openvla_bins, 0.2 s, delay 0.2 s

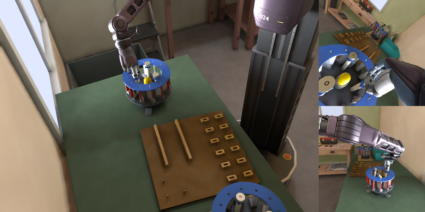R -100 -134 1249, 9 68 73, 35 67 -66, 18, tips 12 22 104, 20 52 105, 5 53 105, -9 36 47, -18 35 42. Base. Camera 1853, -9 -68 -73

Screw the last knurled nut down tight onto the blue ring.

129 130 131 128 128 128 8 128 128 128 128 128 128 128 128 128 128 128 128 128 128 128 128 128 128
